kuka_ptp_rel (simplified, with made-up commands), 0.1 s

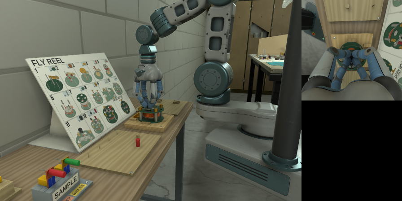R joints -28 5 -10 133 0 57 38, 436 175 86, 0 0 -100, 97 -26 0, 11, tips 0 -16 156, 15 0 155, 0 14 155, -15 0 155. Torso joints 583. Base. Camera -233 713 317, 75 -62 -25, -64 -77 -1

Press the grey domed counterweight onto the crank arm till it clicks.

PTP_REL {A1 0.01, A2 0.00, A3 -0.08, A4 0.03, A5 0.00, A6 0.04, A7 -0.01}
GRIP(20.0)
